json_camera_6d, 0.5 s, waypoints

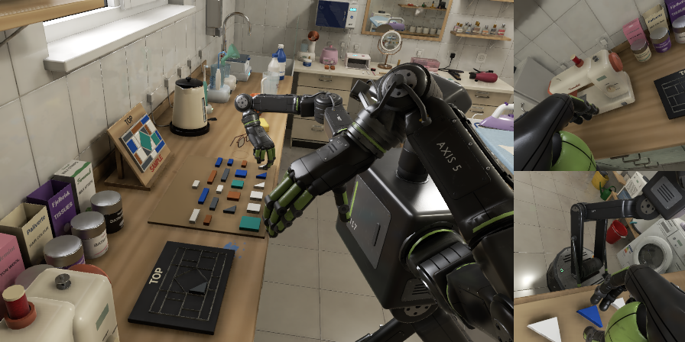R 22 -30 1433, -8 88 48, 63 41 -65, 28, tips 15 26 124, 24 69 125, 6 68 125, -10 40 66, -22 39 59. L 77 70 589, -7 87 48, 98 -3 20, 96, tips 15 12 123, 21 -106 124, 4 -106 125, -13 -107 122, -28 -104 102. Base. Camera 725, 7 -87 -48
{"right": {"position": [0.022, -0.030, 1.433], "rotation": [0.769, -0.254, 0.587, 0.635, 0.412, -0.654], "gripper": 0.028, "thumb": [0.015, 0.026, 0.124], "index": [0.024, 0.069, 0.125], "middle": [0.006, 0.068, 0.125], "ring": [-0.010, 0.040, 0.066], "little": [-0.022, 0.039, 0.059]}, "left": {"position": [0.077, 0.070, 0.589], "rotation": [-0.195, -0.487, 0.851, 0.978, -0.033, 0.205], "gripper": 0.096, "thumb": [0.015, 0.012, 0.123], "index": [0.021, -0.106, 0.124], "middle": [0.004, -0.106, 0.125], "ring": [-0.013, -0.107, 0.122], "little": [-0.028, -0.104, 0.102]}, "base": [0.000, 0.000, 0.000]}

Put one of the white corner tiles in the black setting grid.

{"right": {"position": [0.033, -0.040, 1.486], "rotation": [0.764, -0.265, 0.588, 0.641, 0.416, -0.645], "gripper": 0.028, "thumb": [0.015, 0.026, 0.124], "index": [0.024, 0.068, 0.125], "middle": [0.006, 0.068, 0.125], "ring": [-0.010, 0.040, 0.066], "little": [-0.021, 0.039, 0.059]}, "left": {"position": [0.077, 0.070, 0.589], "rotation": [-0.195, -0.487, 0.851, 0.978, -0.034, 0.205], "gripper": 0.096, "thumb": [0.015, 0.012, 0.123], "index": [0.021, -0.106, 0.124], "middle": [0.004, -0.106, 0.125], "ring": [-0.013, -0.107, 0.122], "little": [-0.028, -0.104, 0.102]}, "base": [0.000, 0.000, 0.000]}
